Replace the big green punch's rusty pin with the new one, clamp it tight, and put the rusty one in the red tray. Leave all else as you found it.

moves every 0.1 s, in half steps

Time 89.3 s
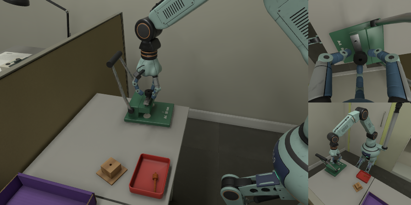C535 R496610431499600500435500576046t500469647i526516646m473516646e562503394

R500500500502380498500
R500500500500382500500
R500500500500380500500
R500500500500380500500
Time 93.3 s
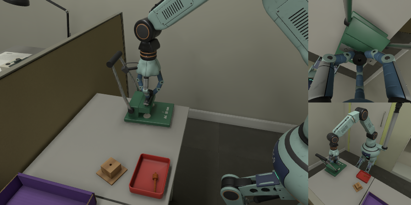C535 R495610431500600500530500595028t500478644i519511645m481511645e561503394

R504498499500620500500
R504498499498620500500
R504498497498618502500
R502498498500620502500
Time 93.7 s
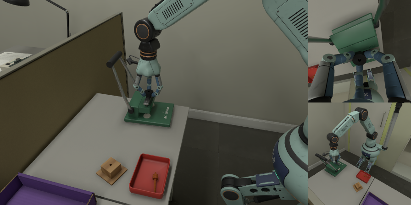C535 R495610431499600500593501537028t500478645i519510645m481511645e561503394

R502498498500618500500
R502498498500596500500t500516493i477489488m522488488
R502498498500556500500t500500499i499500500m501500500
R502498498500494500500t500498500i502501500m499501500
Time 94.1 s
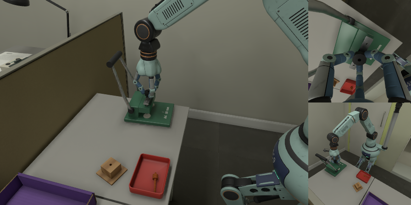C535 R495610431500600500596500471030t500477645i520510645m480511645e561503394

R502500500500432500500t500497500i503502500m497502500
R500500500500394500500t500498500m497502500
R500500500500382498500
R500500500500380498500
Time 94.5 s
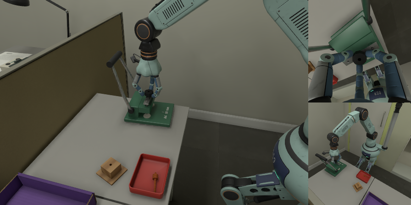C535 R496610431500600500593500536037t500473645i523512646m477513645e561503394

R500500500500378500500
R500500500500378500500t500499500i502502500m499501500
R500500500502380500500
R500500500502380500500t500499500i502501500m499501500
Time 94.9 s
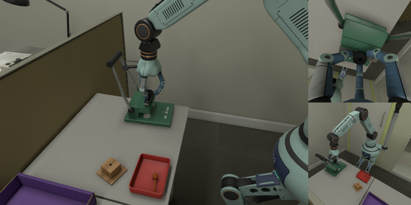C535 R496610431500600500530500595039t500473645i524514646m476514646e561503394

R500500500500378498500t500498501i502501501m498501501
R500500500500378498500t500497501
R500500500500382500500i501501501m498501501
R500500500500380500500i501501500
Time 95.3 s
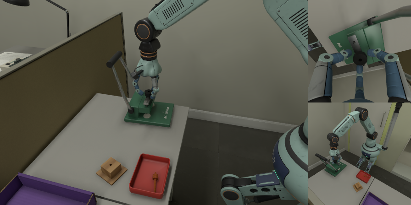C535 R495610431499600500444500583044t500470646i526515646m474515646e561503394

R500500500500380498500
R500500500502380498500
R500500500502380500500
R500500500500380500500
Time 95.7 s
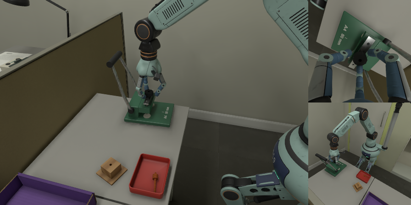C535 R496610431500600500400499508045t500470646i527515646m474515647e561503394

R500500500500380498500
R500500500500380498500
R500500500500380500500
R500500500502380500500
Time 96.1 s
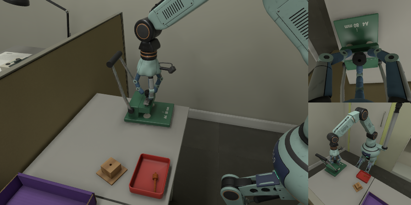C535 R496610431500600500432499427045t500470646i527515646m474515647e561503394

R500500500502380500500
R500500500500380500500t500510500i491495500m504497500
R500500500500380498500
R500500500502406500500t500504500i496498500m505497500
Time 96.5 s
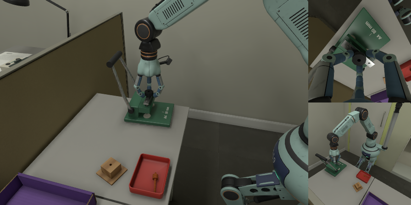C535 R496610431500600500514500401035t500476647i521512647m476513647e561503394

R500500500500452500500t500499500i497498500m505498500
R500500498500488500500m505498500
Rt500509497i492495496m508496496
R500500500t500523489i476486485m524486485
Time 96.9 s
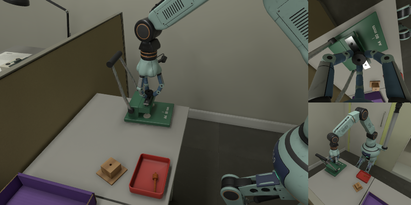C535 R496610431500600500534500406032t500474647i520511647m479512647e561503394

Rt500533481i465480472m535480473
R500498500500508500500t500527486i471483480m529483480
R500498500500546500500m528482481
R500498500500586500500
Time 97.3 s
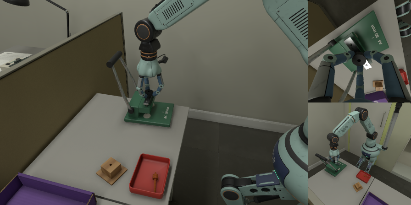C535 R496610431500600500520500402028t500477646i518510645m481512646e561503394

R500498500500606500500
R500498500500612502500t500527485i470482478m529479478
R500498500500612502500t500530483i466480474m533477474
R500498502498610500500t500533480i463479470m536476470
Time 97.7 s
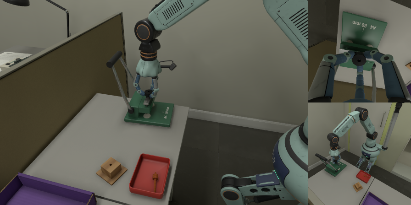C535 R495610431500600501442500418028t500478646i518510645m481512646e561503394

R500498502498610500500t500534478i462478467m537475467
R502496502500610500500
R502496502500612502500t500533479m537474467
R502496502500612502500
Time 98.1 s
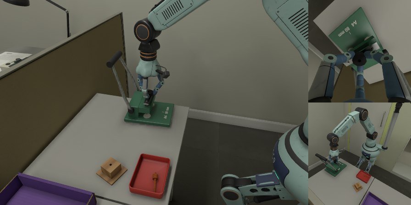C535 R495610431500600500403500476027t500479645i517511645m481513646e561503394

R502496502500612500500
R502496502500612500500
R502496502500612502500
R504496501500612502500m536473467
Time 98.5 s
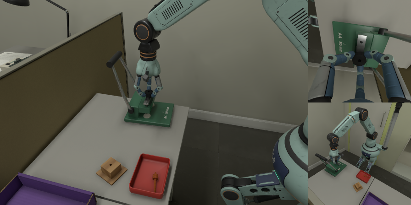C535 R495610431500600500423500564027t500478645i518510645m482513646e561503394

R504496501498610500500
R504496501498610500500
R504496499500612500500
R504496499500612500500i460480466m534471467
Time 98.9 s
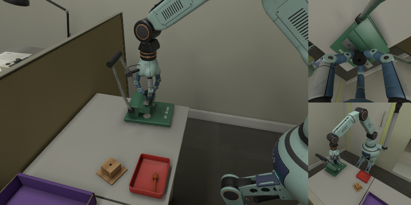C535 R495610431500600500495500600027t500478645i520507645m484515645e561503394

R504496499500612502500i459482467m532469468
R504496499500604502500i457485466m530467468
R502496500500566500500i456487467m528466469
R502496500500528500500t501533480i455489468m526465470
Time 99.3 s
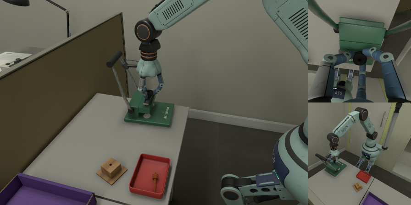C535 R495610431499600500557501582027t500478645i522504645m488517645e561503394

Rt501532480i455490468m525464470
Rt501532480i456491468m524463470
Rt501525487i463490477m522470478
R502496500500496498500t500509496i487496495m509491495
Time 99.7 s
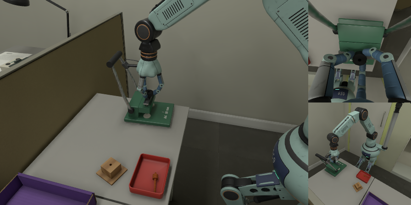C535 R495610431499600500561501579028t500478646i522504645m487517645e561503394

R502496500500492498500t500499500i501500500m499501500
R500494500502494500500t500497500i502502500m497502500
R500492500t500496500i503503500m496502500
R504478499t500483500i513512500m481507501
